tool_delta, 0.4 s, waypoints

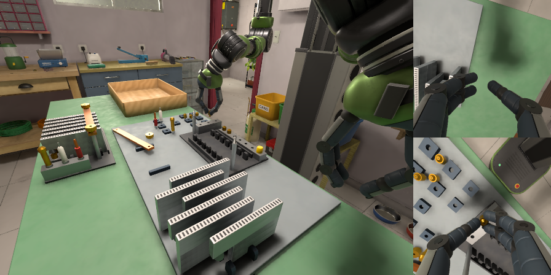R 16 257 702, 1 100 0, 99 -1 -12, 4, tips 0 -11 145, 12 11 146, -12 9 147. L 204 169 201, 0 100 0, 66 0 -75, 16, tips 0 17 145, 12 -16 146, -12 -16 146. Base. Camera 348, 1 47 88, 100 -2 0

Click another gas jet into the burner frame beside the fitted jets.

R417577494498500484496t500508497i500493497m500493497 L501500500500500500501t500500500i500500500m500500500 B500500500
